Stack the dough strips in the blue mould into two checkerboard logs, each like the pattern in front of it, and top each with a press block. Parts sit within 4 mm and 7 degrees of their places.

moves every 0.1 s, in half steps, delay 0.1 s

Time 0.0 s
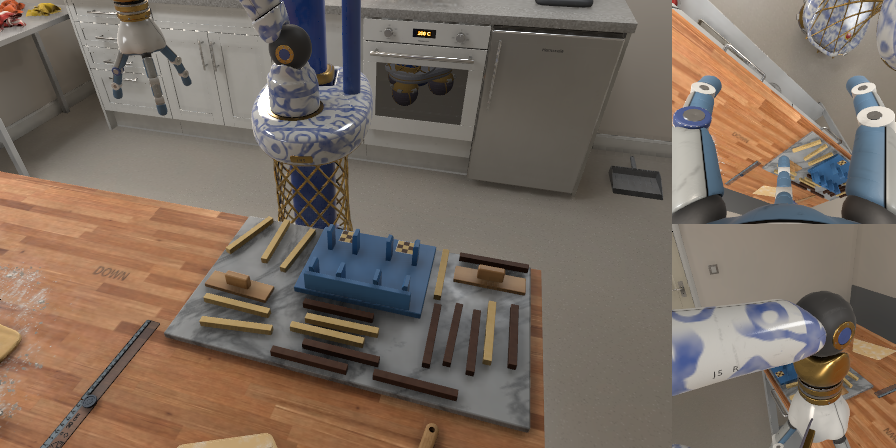C539 R403598489499600499600501491142t500418647i571541647m429541647e423532568

hold
B502502499
B506508497
B511515495
B517523493
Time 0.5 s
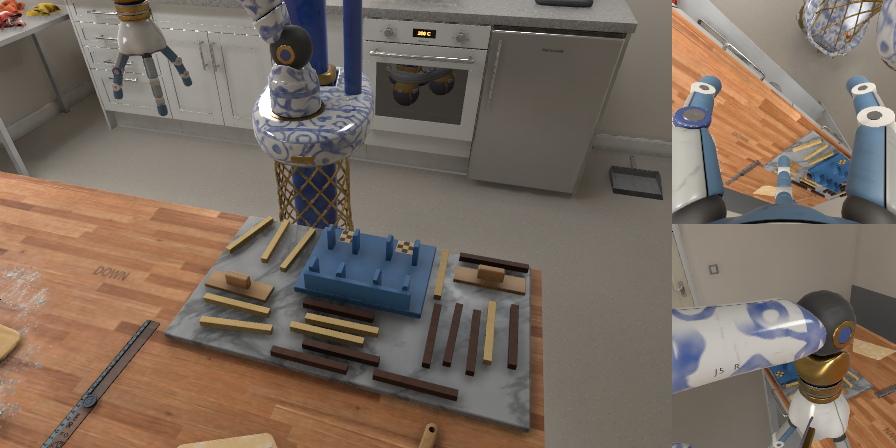C539 R404598487499600499600501490142t500418647i571541647m429541647e425532566

B522530490
B528537487
B532543486
B535547485
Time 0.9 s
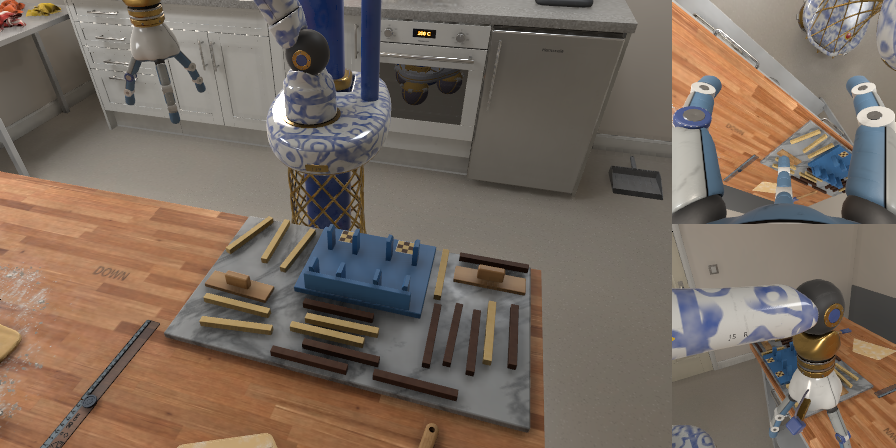C539 R414598478499600499599501488142t500418647i571541647m429541647e435532559

B538551483
B540553482
B542555481
B543556481
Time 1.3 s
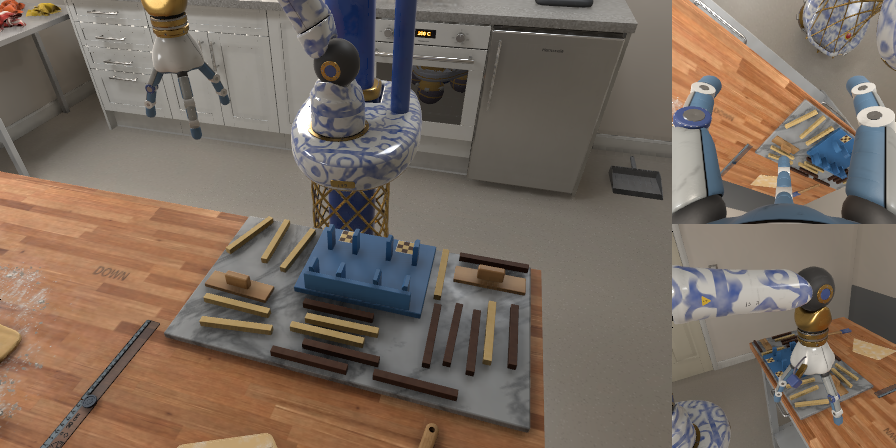C539 R429598462499600499598501483142t500418647i571541647m429541647e453532542

B543556481
B541554482
B539551483
B535547484
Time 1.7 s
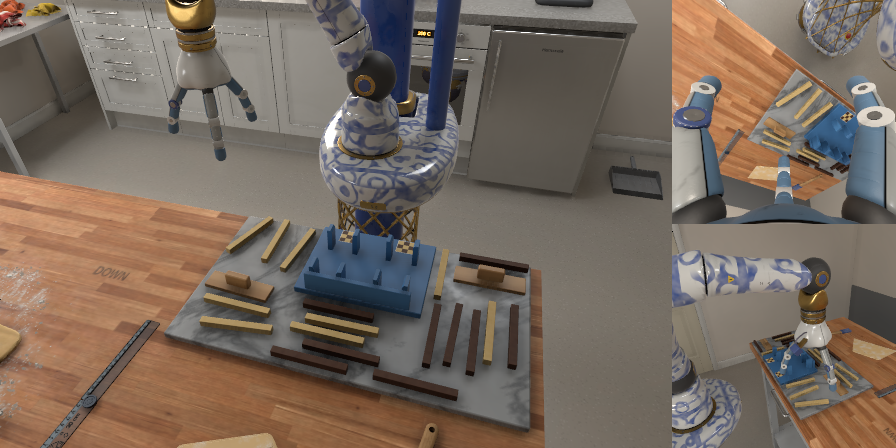C539 R444598444499600500597501477142t500418647i571541647m429541647e473532522

B532543485
B528537487
B523531490
B518524492
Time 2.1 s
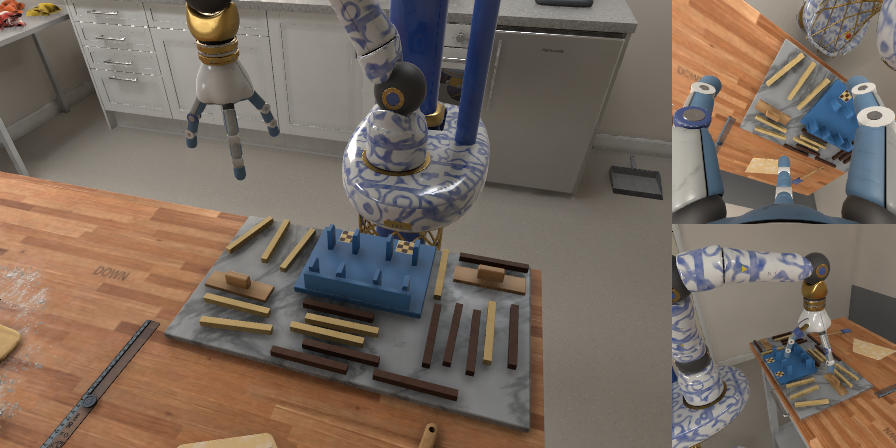C539 R454598430499600500596501473142t500418647i571541647m429541647e487532507

B512517494
B506509497
hold
hold
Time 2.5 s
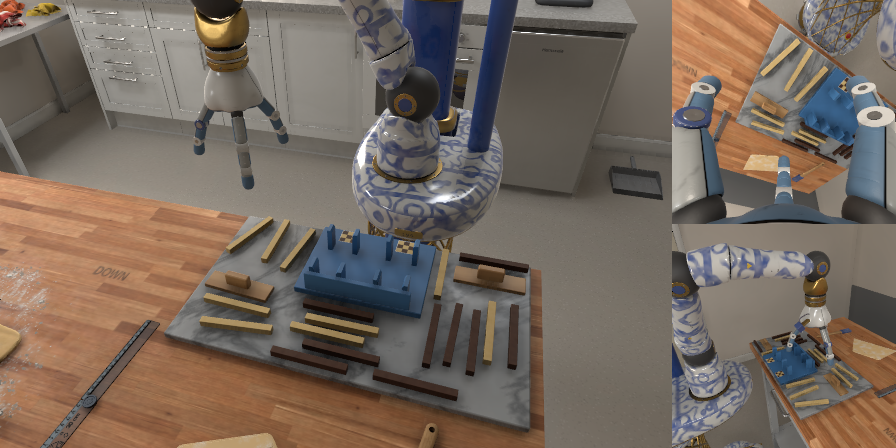C539 R458598426499600500596501472142t500418647i571541647m429541647e493532500

hold
hold
R513500495500502500500t500503500i498499500m502499500
R525500492500504500500t500508500i493496500m507496500
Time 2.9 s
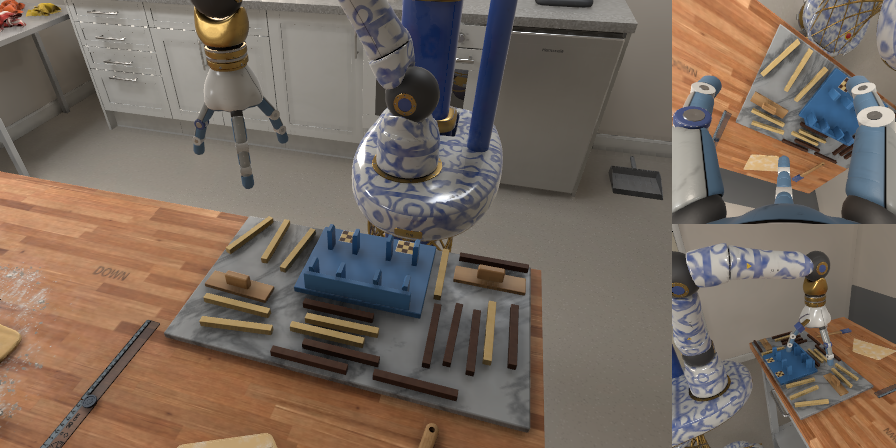C539 R458598426499600500596501471142t500418647i571541647m429541647e493532500

R532500490500506500500t500512500i490494500m510494500
R534500489500506500500t500510500i491495500m509495500
R540500486500512500500t500508500i491495500m509495500
R549502483500518500500t500506500i491495500m509495500
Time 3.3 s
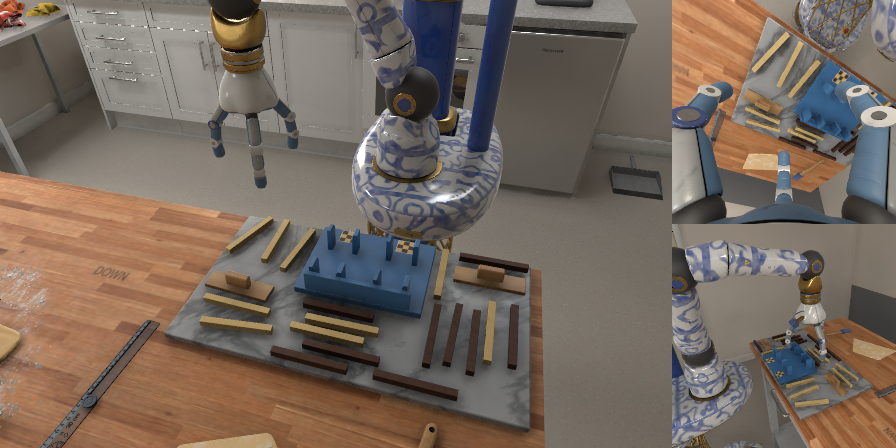C539 R466599423499600500594501466119t500432647i559534647m441534647e497529498

R555502482500520498500t500505500i491495500m509495500
R555502482500520498500t500506500i491495500m509495500
R553506482500520498500t500507500i493496500m507496500
R553510482502520500500t500507500i497498500m503498500
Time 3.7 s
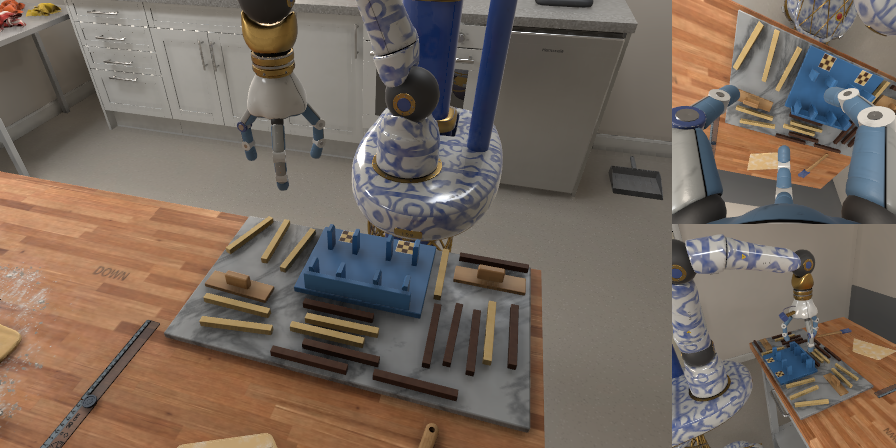C539 R476599420499600500589501454100t500439647i549528647m451528647e503527496

R553512482502520500500t500508500i497498500m503498500
R551512483500518498500t500504500i490494499m510494499
R546518484500518498500t500498500i499499500m501499500
R538524486500518498500t500501500i501501500m499501500
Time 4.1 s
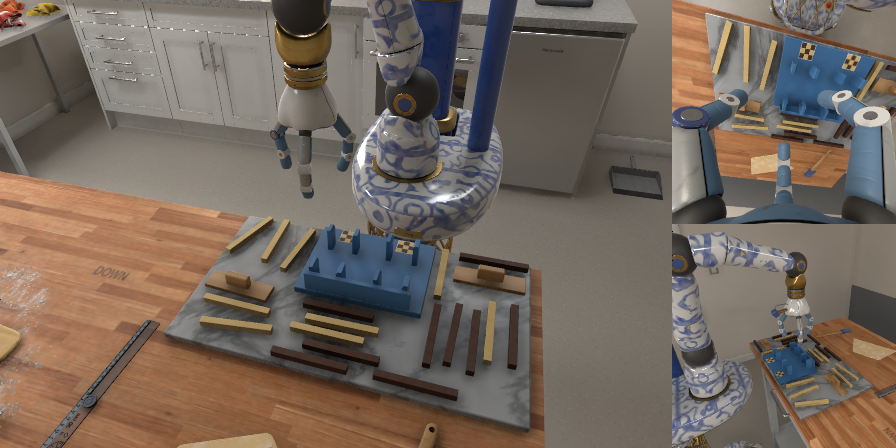C539 R488602416499600500581501441084t500446647i542524647m458524647e510524493

R534526487500516500500
R532526490500516500500
R523528494500514500500
R513528495498510499500
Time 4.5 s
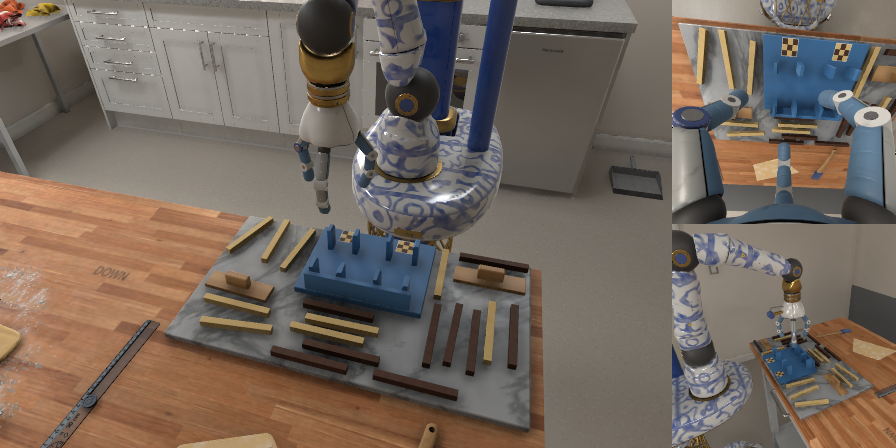C539 R495608413499600501573501432088t500447647i545526647m455526647e514523489

R507530496500508498500
R508526498500508500500
R504516499
hold
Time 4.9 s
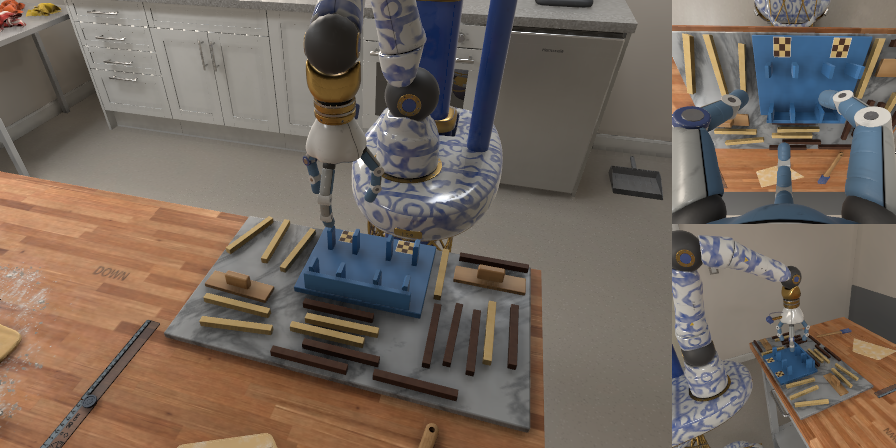C539 R497614412500600500569500427088t500447647i545526647m455526647e514523487

hold
R500500500
R498500500t500502500i498499500m502499500
R489500507500502500500t500508500i493496500m507496500
R476500512500504500500t500511500i490494500m510494500
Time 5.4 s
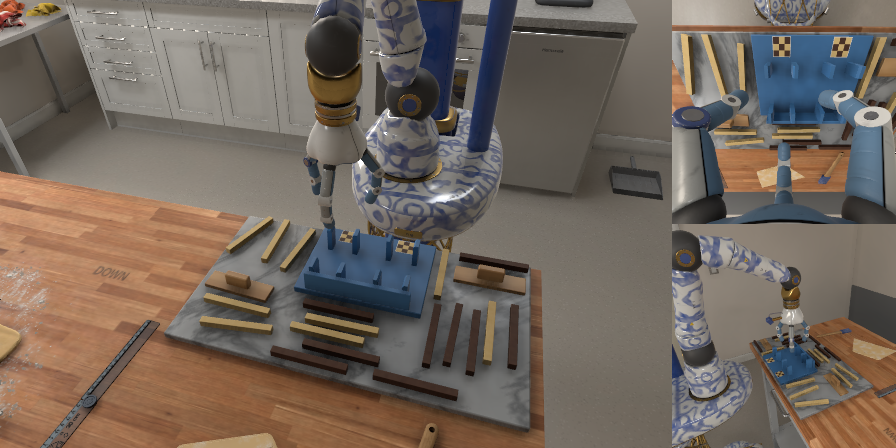C539 R497614413500600500569500427088t500448647i545526647m455526647e513523487

R469500516500506500500t500512500i490494500m510494500e501500506
R464500519500508500500t500512500i490494500m510494500
R458500523500512500500t500513500i489494500m511494500
R451502527500518500500t500513500i489493500m511494500
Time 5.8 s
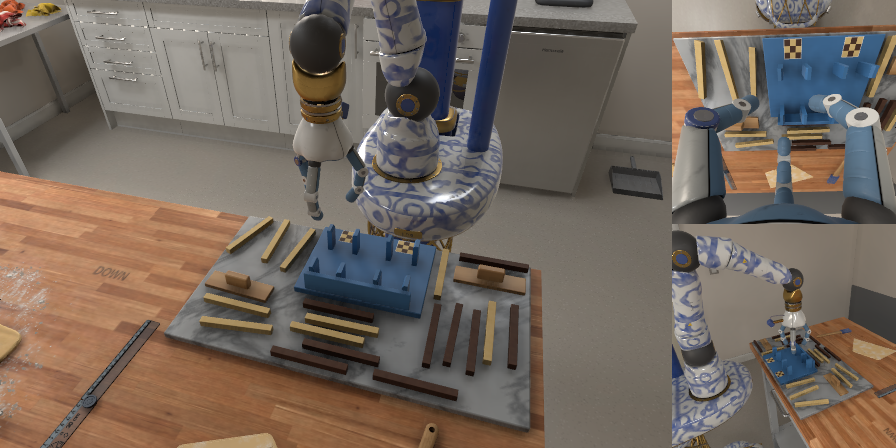C539 R491614416500600500566500425061t500462647i534520647m466520647e513523489

R447508528500520500500i489494500m511494500
R449512527500518502500t500509497i489494496m511494496
R451514527500518502500t500503499i498499499m502499499
R453518524500518500500t500504499i496497499m504497499
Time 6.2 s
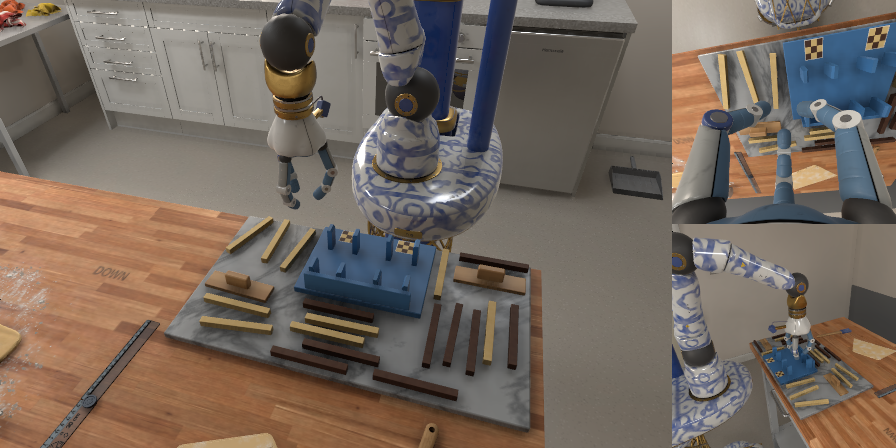C539 R480616422500600500555500417032t500475647i520512646m480512646e511524491

R458524521500518500500t500511496i487492494m513492494
R464530519500518502500t500501500i499499500m501499500
R471534518500516502500t500497502i504502502m496502502
R475538515500516500500t500494503e478508495
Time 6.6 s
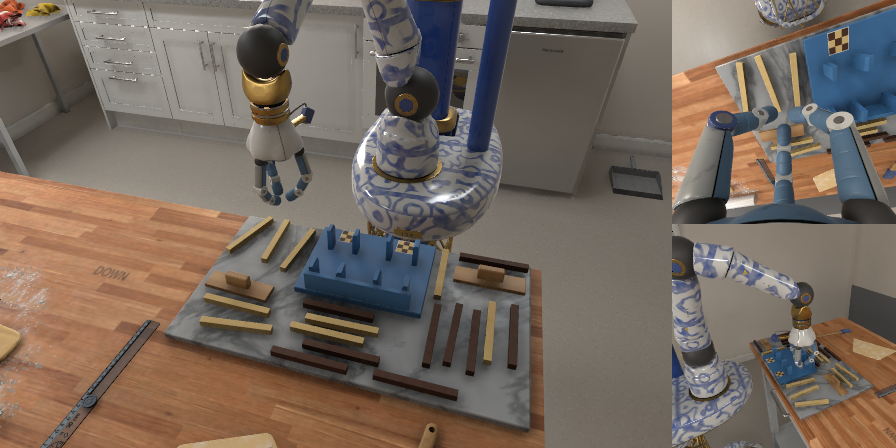C539 R470622427500600500542500409017t500482644i514508643m486508643e504526493

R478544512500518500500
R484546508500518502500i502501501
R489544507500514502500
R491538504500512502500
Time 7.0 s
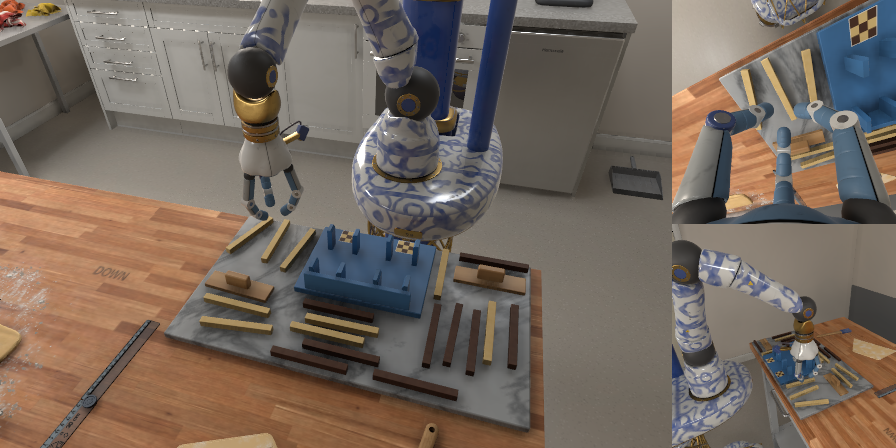C539 R466630429500600500531500405028t500478647i519511646m481511646e499528492

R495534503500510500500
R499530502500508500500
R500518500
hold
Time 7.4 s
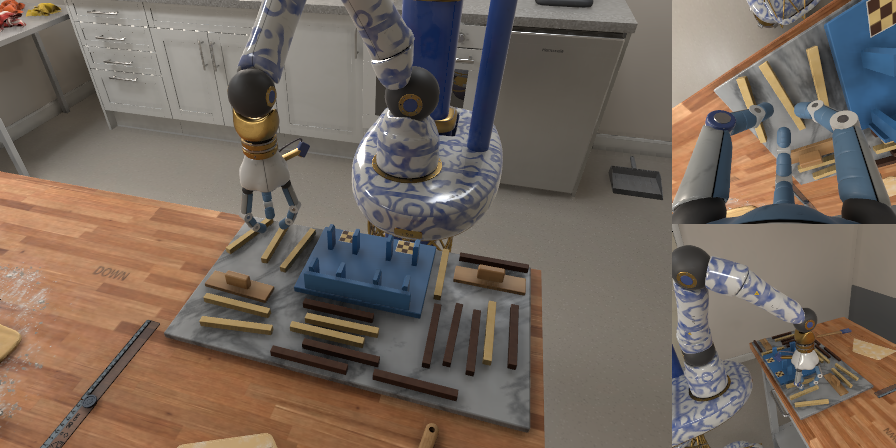C539 R464639430500600500524500403028t500478647i520511647m481511646e494531490

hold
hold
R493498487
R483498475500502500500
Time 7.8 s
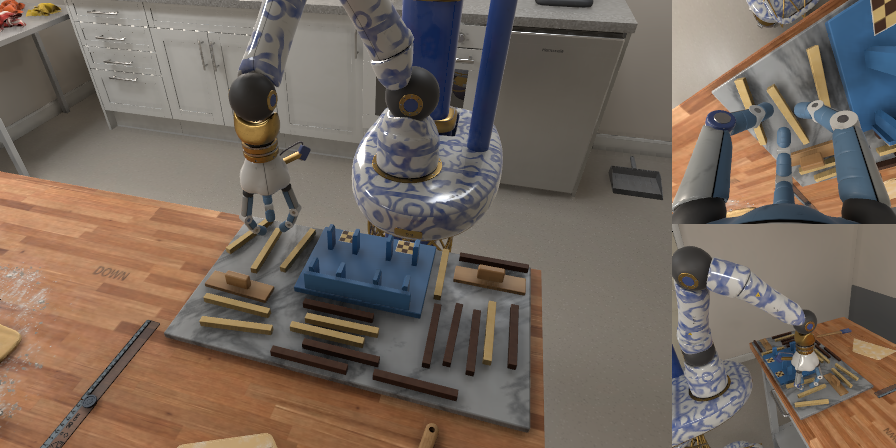C539 R464639430500600500524500403028t500478647i520511647m481511646e494531490

R480500470
R483500473
R490500484499500502500
hold
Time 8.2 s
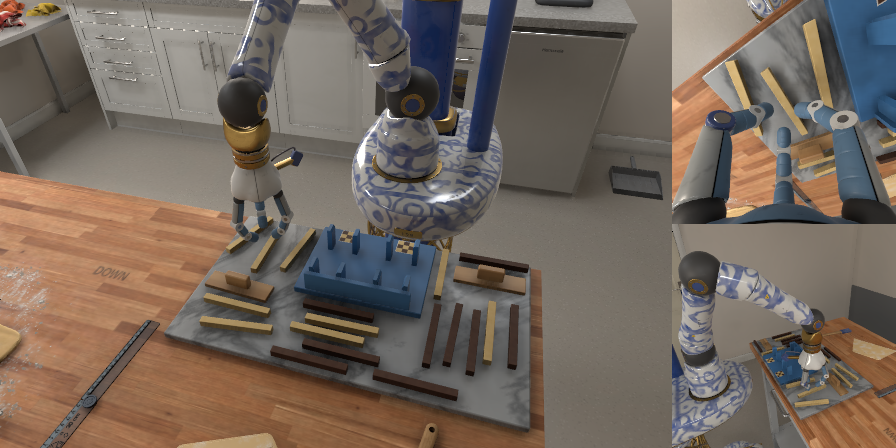C539 R461639424500600500523500403029t500478647i520511647m481511646e489534488

hold
hold
R500514500
R500530500
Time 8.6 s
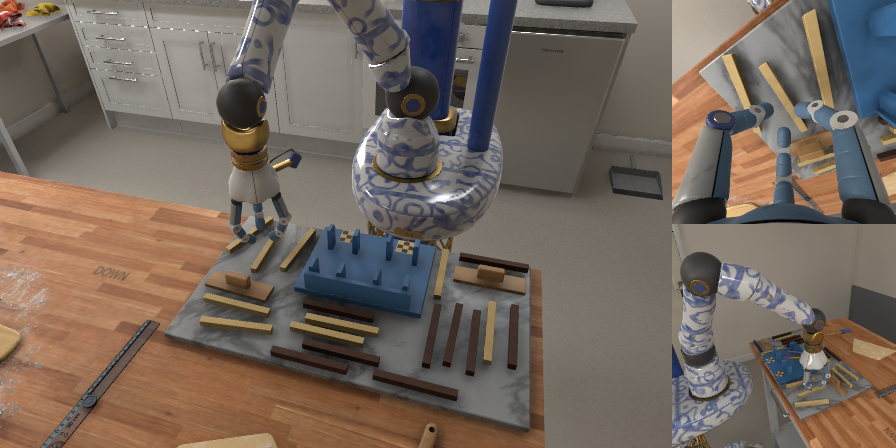C539 R460639424499600500523500403029t500478647i520511647m481511646e489534487

R500536500
R500532500t500503500i497499500m502499500e487510489
R500522502t500505500i496498500m504498500e494506491
R500512500500500500500t500505500i495498500e497504495
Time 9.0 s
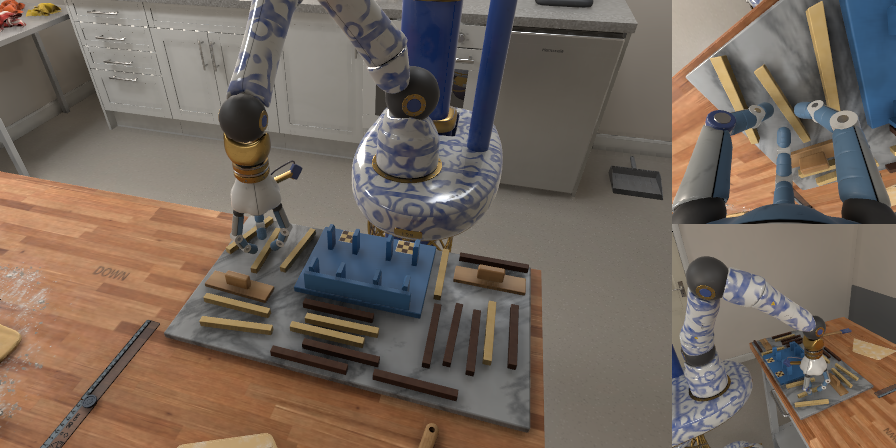C539 R460646424499600500523500403028t500478647i519511647m481511646e486536486

Rt500505500i496497500m504498500
Rt500501500i499499500m501500500
Rt500502499i497498498m502499499
hold
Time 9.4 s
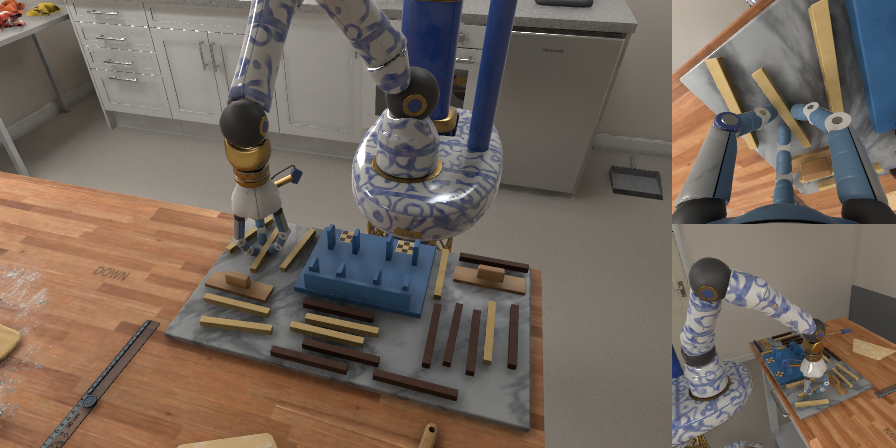C539 R460647424499600500523500403018t500484647i516509647m485509646e486537485

R500496500t500503499i496498499m503498499
R502476500i497498499
R505454497
R518438491m502500500
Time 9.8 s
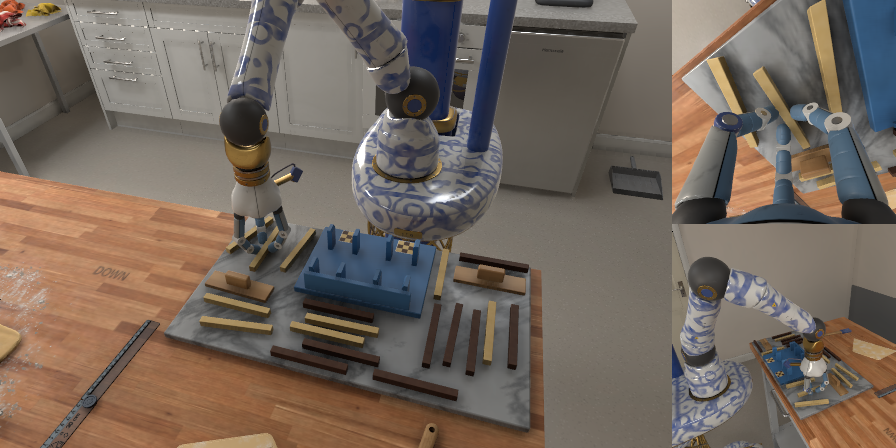C539 R460645423499600500523500403016t500485646i515509647m486507646e487536486

R540434486500500498500m501501500
R566448477e550470496
R589468469501500496500e549474483
R600486464
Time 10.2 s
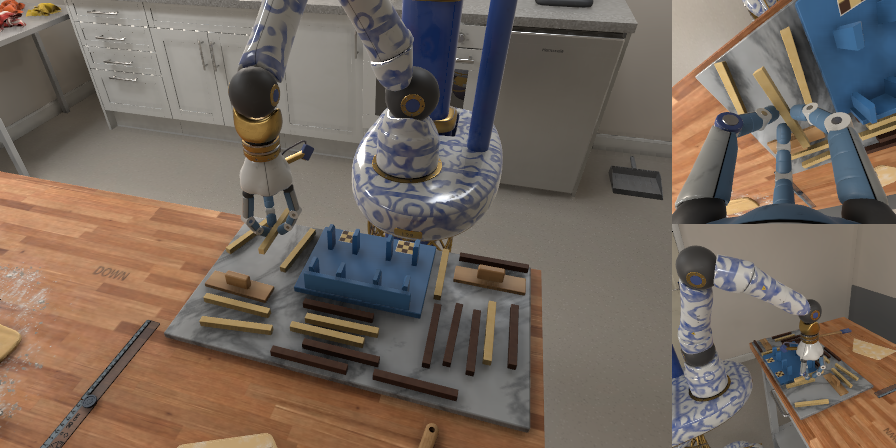C539 R469633420499600499523500403015t500485646i515509647m486507646e496530487

R604496463499500496500
R606498463499500496500
R606500463499500496500e526492473
R606500461499500494500m502501500e522496472
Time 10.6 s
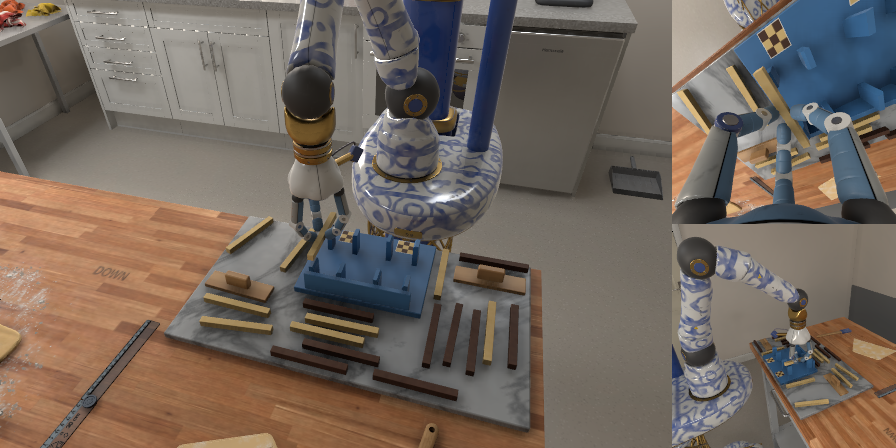C539 R491631413501600499523499403015t500485646i515509647m486508646e504527482

R602500462e515500471
R585500470499500496500m502501499e510502473
R564500478e505502478
R534500487e501502487
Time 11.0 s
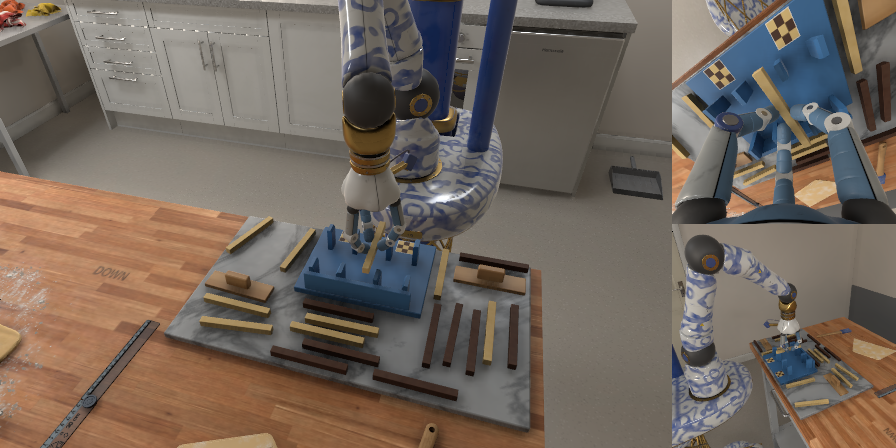C539 R512631405503600499523498403015t500485646i515509647m487508646e508526476

Rm500499500e499502496
R500498500500500498500
hold
R500502500m502500500
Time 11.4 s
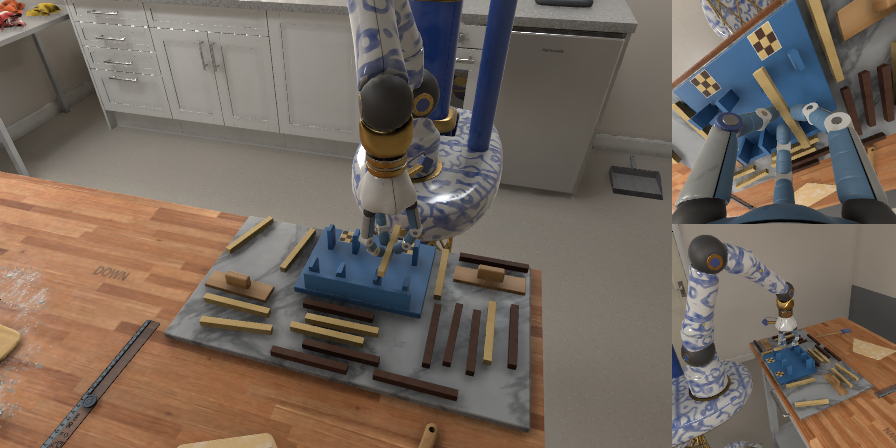C539 R517631403504600499522498403015t500485646i515508647m486507646e508526474

R501510498500498498500
R503518497498496499500m502501499
R503534497
R502546500
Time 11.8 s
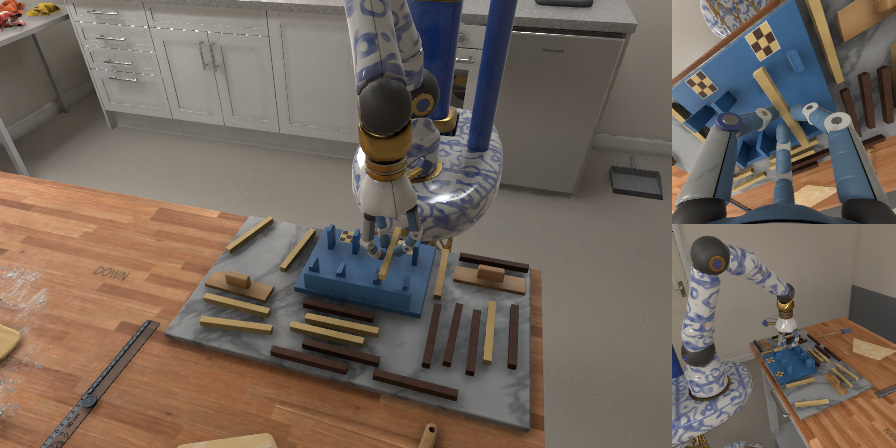C539 R517633403505600498524497403015t500485646i515508646m487507646e507527473

R498546500
R496536501
R499526502
R500516502i498499499m501500500
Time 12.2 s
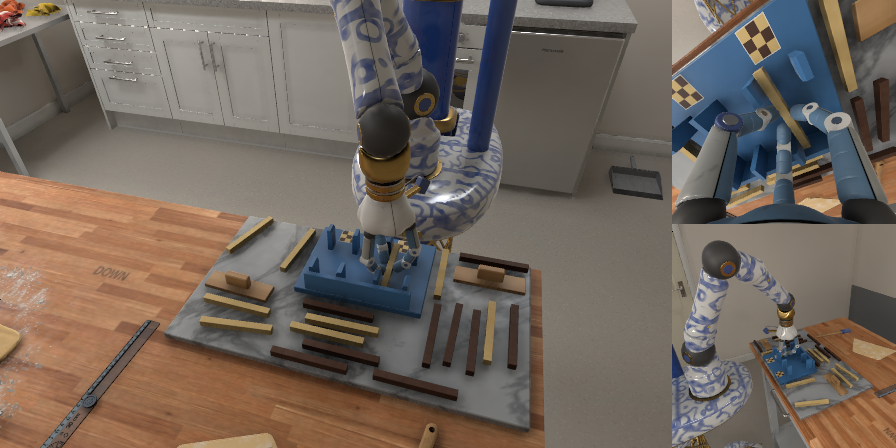C539 R517643403505600498524497403015t500485646i515508646m487508645e502531468

Rt500501500i499500500
Rt500499500i501500500m499500500
R498498500t500498500i501500500m499501500
Rt500497500i502501500m498501500
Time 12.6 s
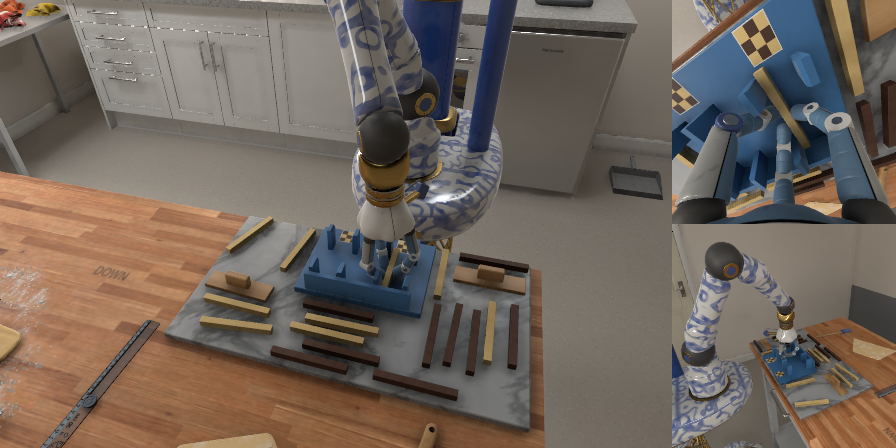C539 R517644403505600498524496403016t500485646i515509647m487508646e502531467

R498498500t500497500i502501500m497502500
Rm498501500
Rt500498500
Rt500498500
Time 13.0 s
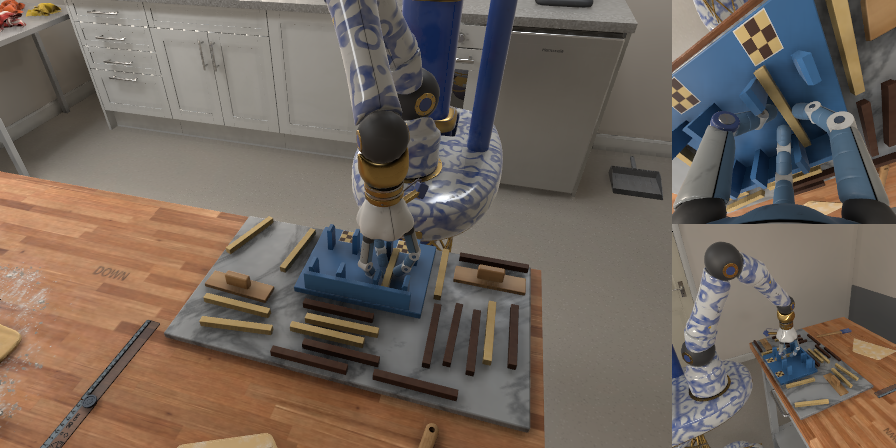C539 R517644403505600498524496403022t500481646i518510647m484509646e502531468

R500496500m499501501
R500474498
R500448498m499501501e527480524
R503420497500498500500e540474535
R507406494500492500500e543474539
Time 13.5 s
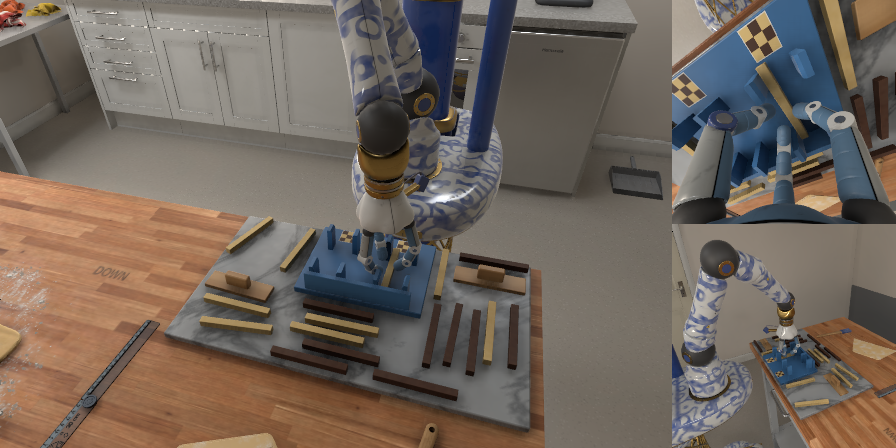C539 R517638403505600497524496403024t500480646i518510647m483510647e504529471

R511418487500484500500e529486524
R519444477500476502500
R534470454500466502500
R550490436500456502500
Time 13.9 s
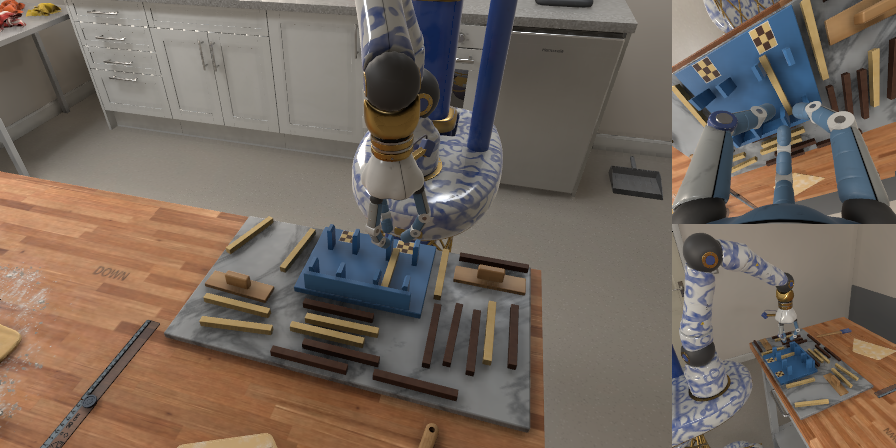C539 R519622400504600498534496406024t500480646i518510647m483510647e510525476

R561500423499448504500
R568502417499444504500
R566510419499446502500e494548404
R558524428499448502500
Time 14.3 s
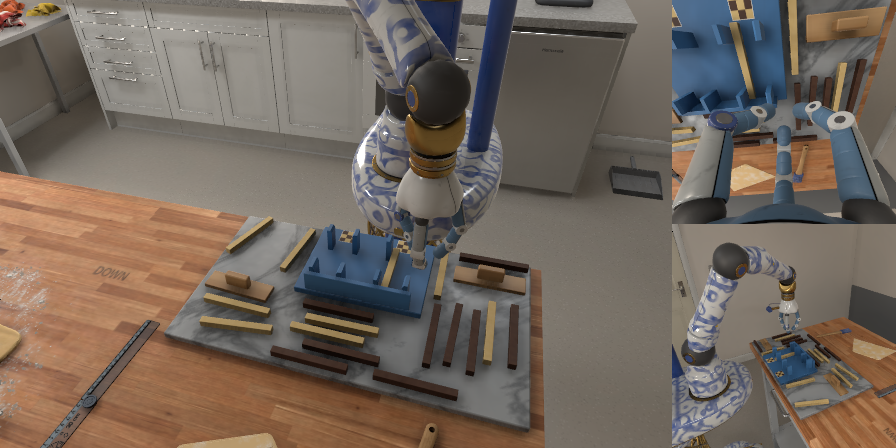C539 R531620385502600499565498424024t500480646i518510647m483510647e503534459

R546550445499448502500
R531572461499450502500
R517574479499460502500
R506562492498470500500
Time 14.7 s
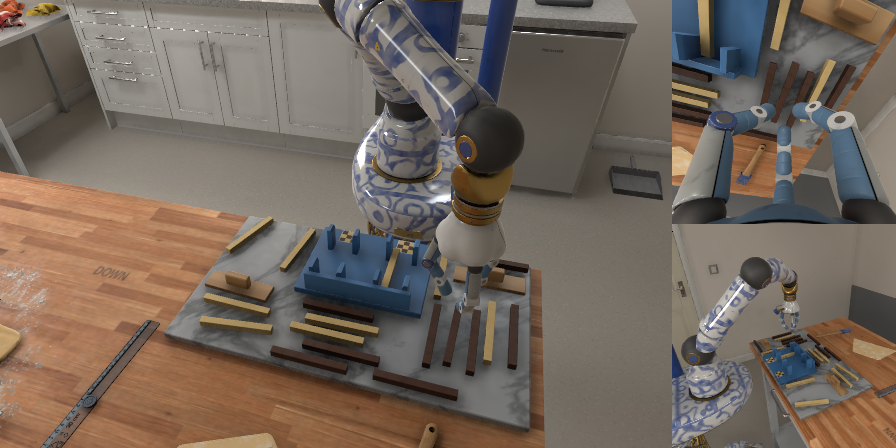C539 R541630372500600501589500454024t500480646i518510647m483510647e503545441

R502534500498484500500
R500512500
hold
hold
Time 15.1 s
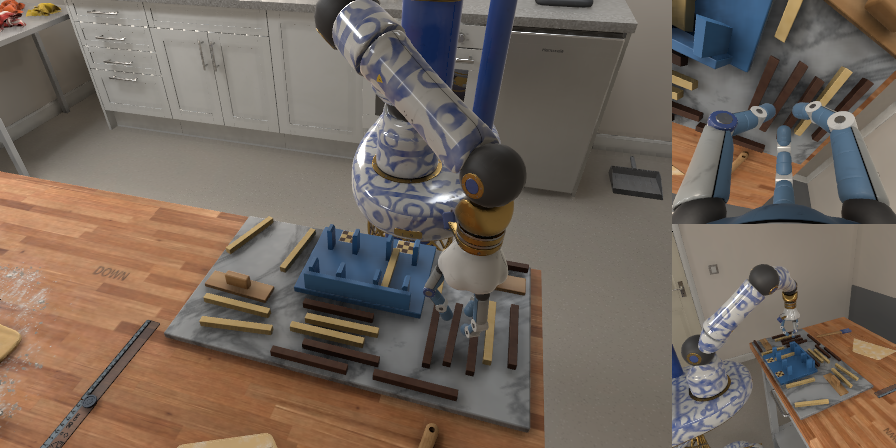C539 R542639371499600500594501467024t500480646i518510647m483510647e502549437

hold
hold
R497512503
R497526503498502499500e482518494
R498528500e481522490
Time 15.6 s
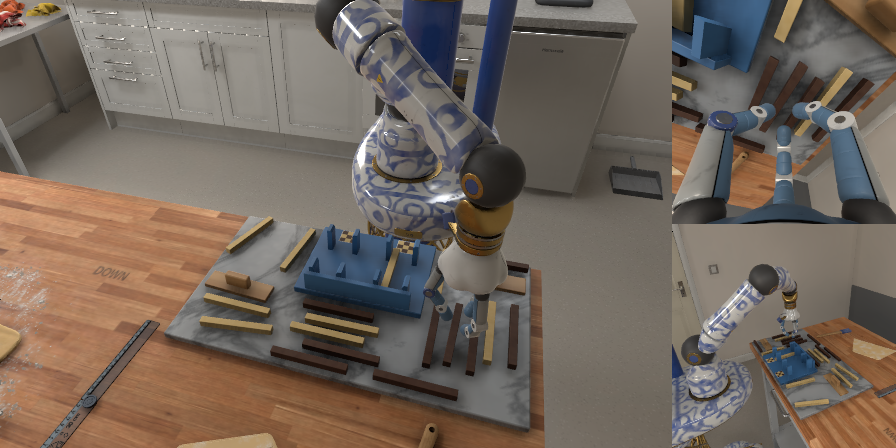C539 R542640372499600500594501467024t500480646i518510647m483510647e502550437

R498522500
R500520502
R500516500t500502501i497498500m503498500
R500512498t500504501i495497500m504497500
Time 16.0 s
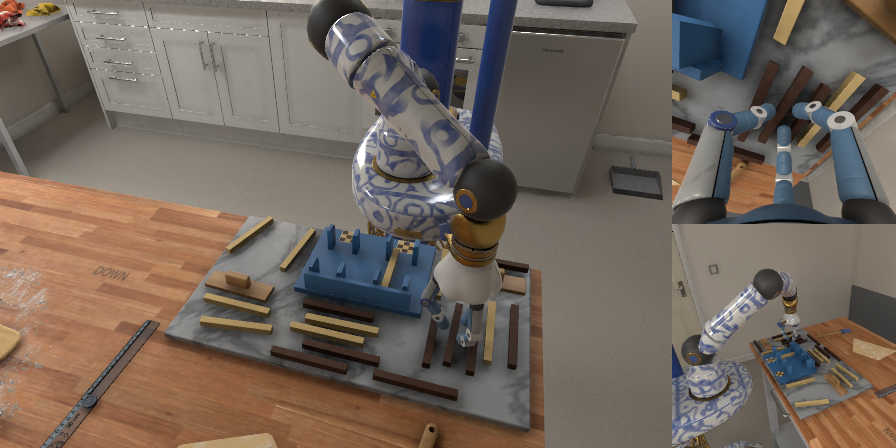C539 R542645372500600499594500466024t500480646i518510647m483510647e499553435

R500508500t500505500
Rt500503498i496498498m504498498
Rt500502498
hold
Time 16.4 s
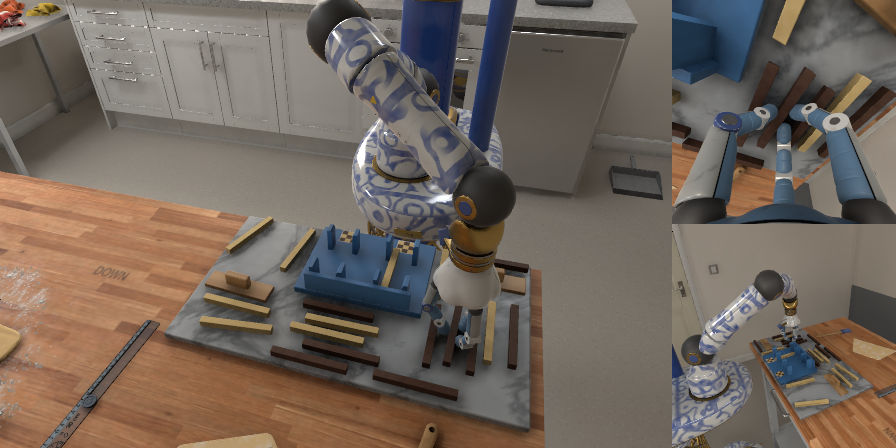C539 R542647372500600499594500466016t500483647i513508647m486508647e499554435

Ri500499500m500499500
R500496500
R500478500
R499456502
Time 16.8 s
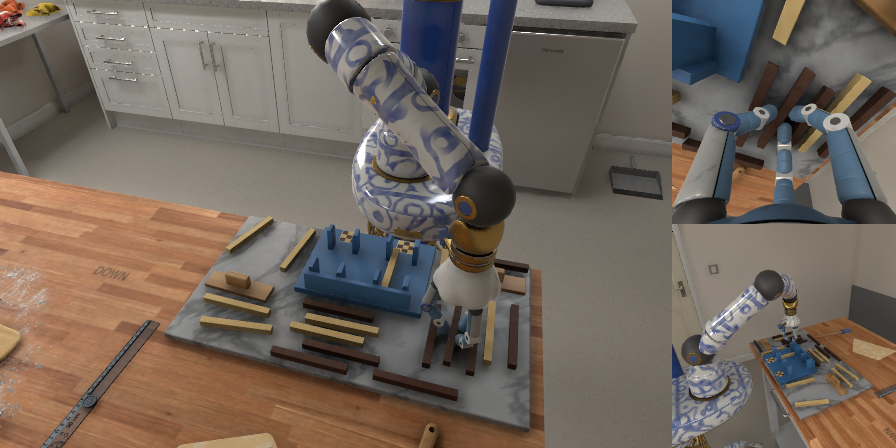C539 R542647372500600499594500466015t500483646i513508646m487508646e499554435

R491438515500498502500
R482432534503496503500
R469446557503496503500
R457466577503496503500
